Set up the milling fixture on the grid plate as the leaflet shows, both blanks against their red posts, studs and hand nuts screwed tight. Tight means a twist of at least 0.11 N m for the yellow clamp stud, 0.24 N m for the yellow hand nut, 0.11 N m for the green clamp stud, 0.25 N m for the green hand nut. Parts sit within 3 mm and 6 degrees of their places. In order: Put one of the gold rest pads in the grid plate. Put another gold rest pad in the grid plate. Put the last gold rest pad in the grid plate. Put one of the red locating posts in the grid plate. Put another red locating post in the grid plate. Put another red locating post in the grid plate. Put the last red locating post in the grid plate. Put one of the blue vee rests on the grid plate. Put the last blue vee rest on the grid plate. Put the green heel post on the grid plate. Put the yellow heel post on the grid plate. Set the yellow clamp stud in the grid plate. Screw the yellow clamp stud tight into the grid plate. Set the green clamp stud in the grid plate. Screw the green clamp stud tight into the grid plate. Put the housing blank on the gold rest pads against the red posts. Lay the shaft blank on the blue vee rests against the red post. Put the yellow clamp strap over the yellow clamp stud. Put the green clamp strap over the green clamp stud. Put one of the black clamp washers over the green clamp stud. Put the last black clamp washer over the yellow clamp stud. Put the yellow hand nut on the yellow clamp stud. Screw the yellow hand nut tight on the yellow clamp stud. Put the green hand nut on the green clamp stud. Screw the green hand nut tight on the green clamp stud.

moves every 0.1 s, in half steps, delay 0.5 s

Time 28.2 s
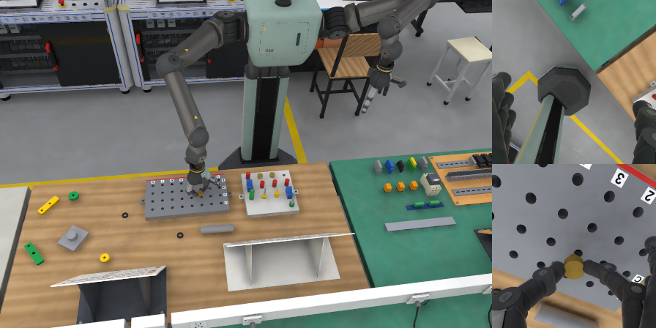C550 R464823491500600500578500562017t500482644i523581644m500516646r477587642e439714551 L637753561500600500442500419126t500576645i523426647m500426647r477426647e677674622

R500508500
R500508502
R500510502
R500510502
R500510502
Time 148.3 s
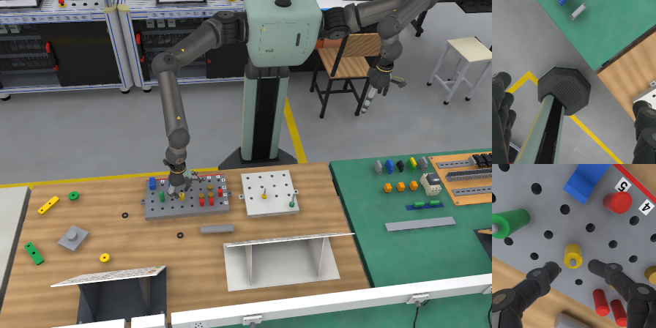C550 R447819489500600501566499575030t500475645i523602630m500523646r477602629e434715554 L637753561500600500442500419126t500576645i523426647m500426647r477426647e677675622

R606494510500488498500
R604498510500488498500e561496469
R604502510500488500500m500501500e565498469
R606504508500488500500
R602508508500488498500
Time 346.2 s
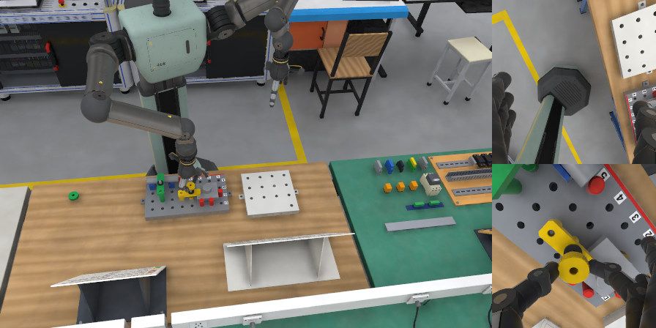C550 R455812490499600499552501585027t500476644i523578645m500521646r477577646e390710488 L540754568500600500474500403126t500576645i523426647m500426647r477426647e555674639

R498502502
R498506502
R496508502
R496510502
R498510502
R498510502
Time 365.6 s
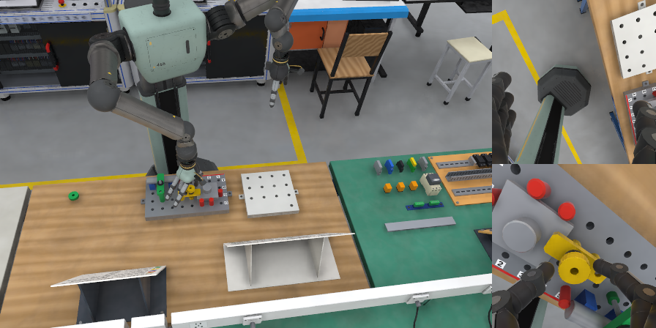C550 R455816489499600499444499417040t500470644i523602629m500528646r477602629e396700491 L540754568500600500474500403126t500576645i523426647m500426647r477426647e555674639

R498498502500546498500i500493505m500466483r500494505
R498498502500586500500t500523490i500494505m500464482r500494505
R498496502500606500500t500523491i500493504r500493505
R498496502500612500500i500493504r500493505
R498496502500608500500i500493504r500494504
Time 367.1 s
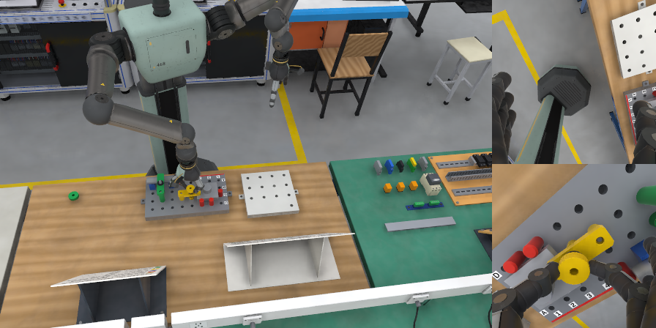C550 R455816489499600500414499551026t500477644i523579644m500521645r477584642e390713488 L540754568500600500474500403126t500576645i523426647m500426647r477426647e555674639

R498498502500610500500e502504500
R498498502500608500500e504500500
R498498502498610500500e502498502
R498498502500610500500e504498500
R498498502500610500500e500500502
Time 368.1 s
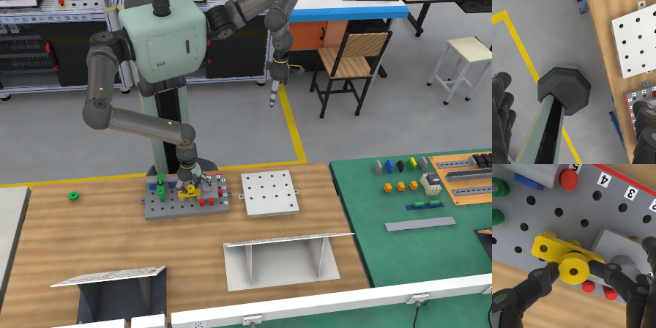C550 R455817489499600500587501550026t500477644i523578645m500521645r477578645e389717488 L540754568500600500474500403126t500576645i523426647m500426647r477426647e555673639

R496498502500600500500t500499500m500499500
R496498502500564500500m500500499
R498498502500522500500t500499500m500500499
Rt500499500
Rt500497500m500501500
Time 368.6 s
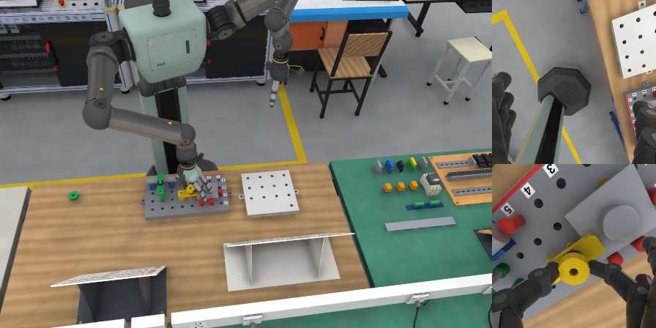C550 R455816489499600499587501450027t500477644i523578645m500521645r477578645e389717488 L540754568500600500474500403126t500576645i523426647m500426647r477426647e555673639

Rt500495500m500503500
Rt500497500
R496498500500492498500i500502499r500502499
R496498500500454498500t500499500i500512494m500502500r500513493e506486498
R498498500500414500500t500498501i500517491m500502501r500514492
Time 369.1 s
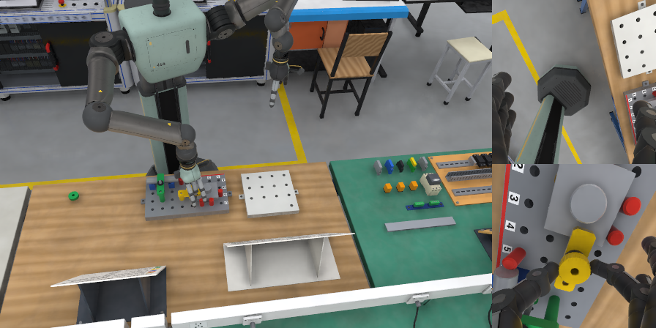C550 R455816490499600500553501416032t500475644i523578645m500524645r477578645e388720488 L540754568500600500474500403126t500576645i523426647m500426647r477426647e555673639

R500498502500394500500i500516490r500514492
R498500502500392500500i500511492r500513491
R498498500500390500500t500499500i500504496r500510492e512472502
R498498500500390500500
R498498500500392500500r500504496
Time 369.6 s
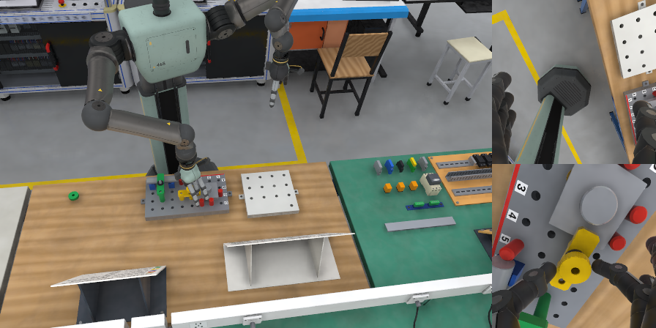C550 R455816489499600500572500431038t500471644i523585642m500527646r477585642e388719488 L540754568500600500474500403126t500576645i523426647m500426647r477426647e555673639

R496498502500390500500r500503498
R498498500500390500500i500505496e512474504
R498498500500390500500r500504496
R498498502500390500500
R498498502500390500500i500504497r500502498e518472508
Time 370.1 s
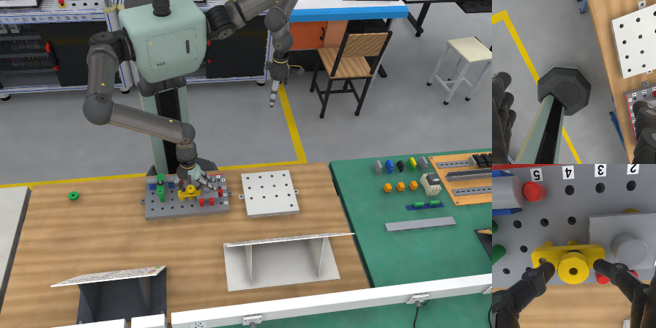C550 R455817489499600500596501526042t500470645i523595636m500529646r477598633e391712488 L540754568500600500474500403126t500576645i523426647m500426647r477426647e555673639

R498498502500392500500i500504496
R498498500500392500500i500504496
R498498500500392500500e508490504
R498498500500392500500e506500502
R496498500500390500500e500502500
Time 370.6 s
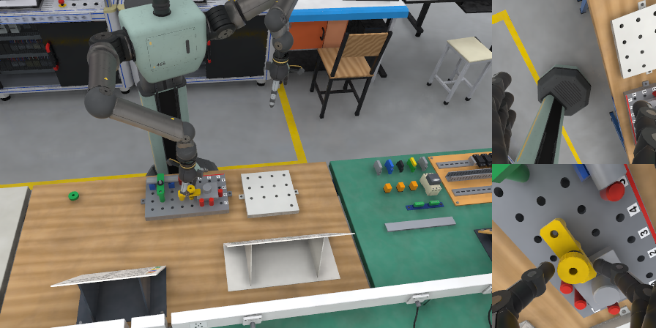C550 R455816490499600500525501597042t500469645i523598633m500529646r477602629e393706489 L540754568500600500474500403126t500576645i523426647m500426647r477426647e555673639

R496498502500390500500e498508498
R498498502500392500500
R498500500500392500500e502502500
R498500500500392500500
R498498502500390500500e498508498
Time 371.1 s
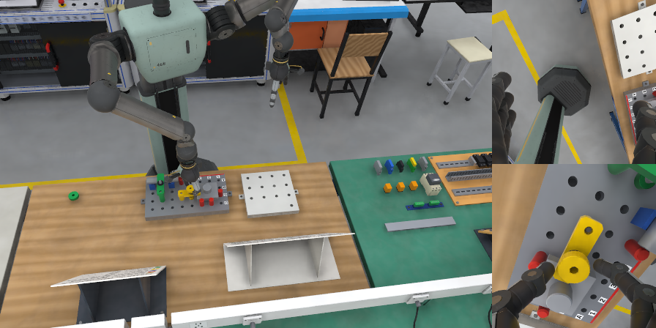C550 R455816489499600499429499571042t500469645i523602629m500529646r477603629e396700491 L540754568500600500474500403126t500576645i523426647m500426647r477426647e555673639

R498496502500390500500
R496500500500392500500t500501500m500498500e502502500
R498498500500390500500t500505500m500495500
R496500502500398500500t500508500m500492500
R498498502500438500500t500511500m500490500
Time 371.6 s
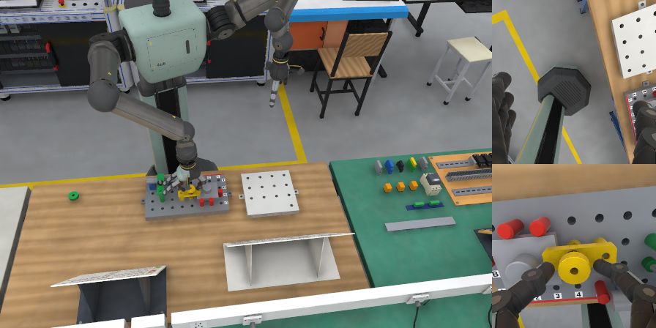C550 R455816489499600499403499475042t500469645i523603629m500529646r477603629e396700491 L540754568500600500474500403126t500576645i523426647m500426647r477426647e555673639

R498498502500478500500t500506499i500498502m500491498r500498502
Rt500512495i500496504m500478491r500495504
Rt500521491i500494505m500465482r500494505
R498498500500508500500t500522490i500494505m500463481r500494505
R498498502500546500500t500525489i500494505m500462480r500494505
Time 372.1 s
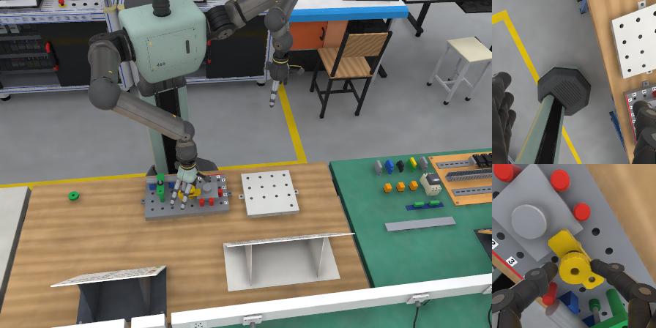C550 R455817489499600499466499406032t500474645i523603629m500524647r477603629e397698492 L540754568500600500474500403126t500576645i523426647m500426647r477426647e555673639

R498496502500588498500t500522491i500494505m500465484r500493505
R498496502500608498500t500518493i500493505m500470487r500493505
R498498500500610500500t500520492m500467485r500493504
R498498500500610500500t500523491m500463482r500493504
R498498502500612500500t500524489i500496502m500462480r500493504
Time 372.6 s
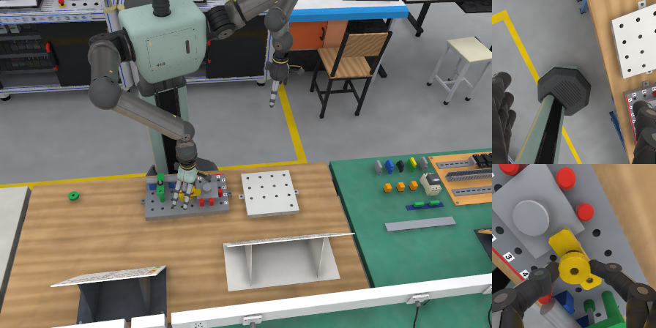C550 R455817489498600499464499407027t500477644i523597634m500522646r477596634e398698492 L540754568500600500474500403126t500576645i523426647m500426647r477426647e555673639

R498498502500610500500t500524490i500496502r500493504
R498498502500610500500i500496502r500494503e492524496
R496498502500612500500i500495502
R496498502500610500500
R496498502500608500500i500495502r500498501
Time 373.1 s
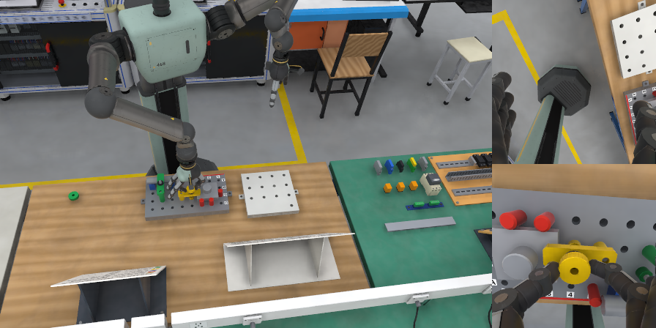C550 R455817489499600500402499480026t500477644i523589640m500522646r477586641e393706489 L540754568500600500474500403126t500576645i523426647m500426647r477426647e555673640

R496498502498608500500i500496502m500463481e496522498
R496498502498610500500
R496498502500610500500e498514500
R496498502500610500500e502500500 Le500494494
R498498502500608500500
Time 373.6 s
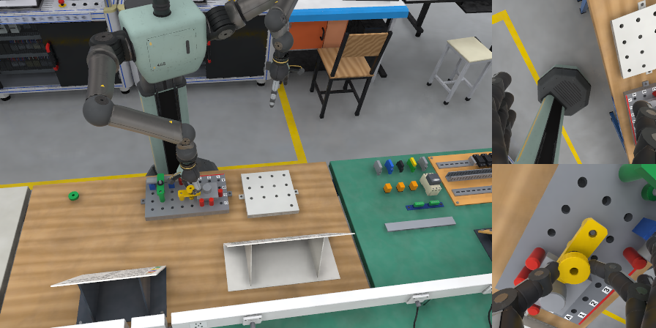C550 R455817489499600500434499575026t500477644i523581643m500521646r477579645e390713488 L540754568500600500474500403126t500576645i523426647m500426647r477426647e555673640

R498498502500608500500e502498500 Le500500496
R496498502500610500500e504496500
R498498502498612500500e502496502
R498498502498608500500e502498502
R496498502500610500500e502502500 Le502502494
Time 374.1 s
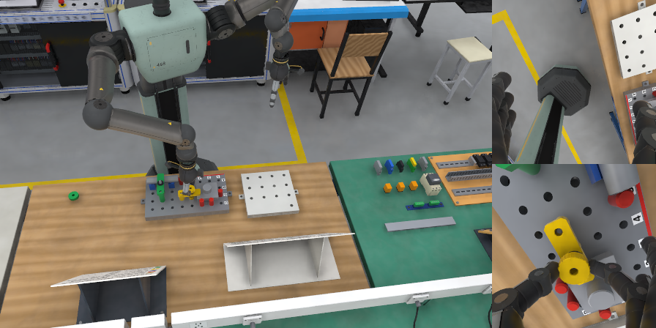C550 R455817489499600500531501595026t500477644i523578645m500521646r477578645e389717488 L540754568499600500474500403126t500576645i523426647m500426647r477426647e555673640

R498498502500610500500e502498500 Le502508494
R498496502500612500500
R498498502500610500500t500519493m500471487e502508500
R498498502500610500500t500507498m500489497
R498498502500602500500t500499500m500500501e502514500
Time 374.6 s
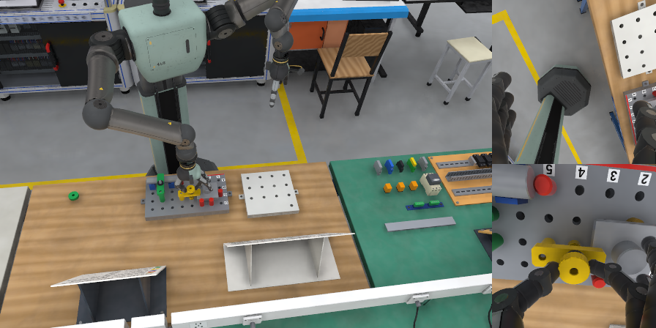C550 R455817489499600500598501522026t500477644i523578645m500521646r477578645e389717488 L540753568500600500474500403126t500576645i523426647m500426647r477426647e555673639

R498498502500564500500m500501500
R498498502500522500500t500499500
Rm500500499
Rt500497500m500502500
Rt500494500i500508496m500505500r500508496
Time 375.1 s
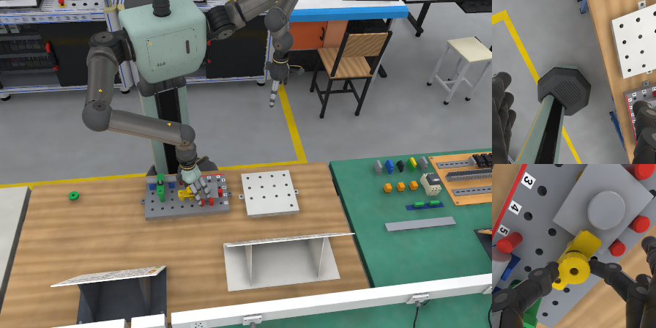C550 R455817489499600500569501427028t500477644i523578645m500522646r477578645e388719488 L540754568500600500474500403126t500576645i523426647m500426647r477426647e555674639

Rt500494500i500515491m500505500r500514492
Rt500496500i500519488r500517489
R498498502500492500500i500515490r500513491
R498498502500454500500i500510492r500511492
R498498500500414500500i500506495
R498498500500396500500r500505496e512476500
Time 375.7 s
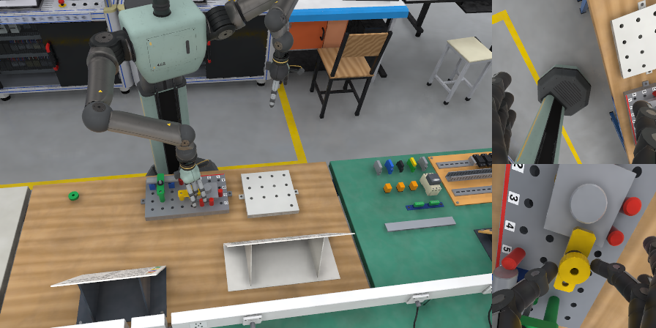C550 R455817489499600500554501416037t500472645i523582643m500527647r477582643e388720488 L540754568500600500474500403126t500576645i523426647m500426647r477426647e555674639

R496498500500392500500
R498498502500392498500
R498498502500390498500r500501499e508474502
R496498500500392500500
R498498500500390500500
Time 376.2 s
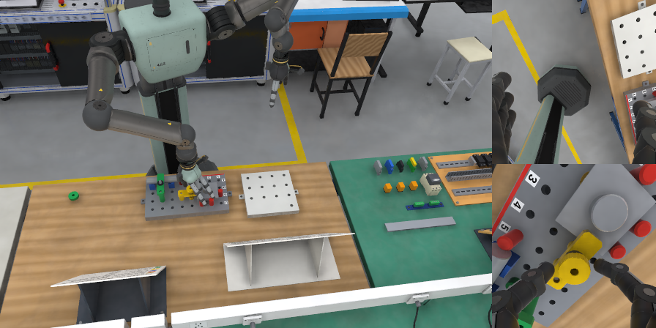C550 R455817489499600500585501447043t500469645i523601630m500529647r477600631e389718488 L540754568500600500474500403126t500576645i523426647m500426647r477426647e555674639

R498500500500390500500
R498498502500392500500e518476506
R498498502500392500500
R498498500500390500500e518470508
R498500500500390500500
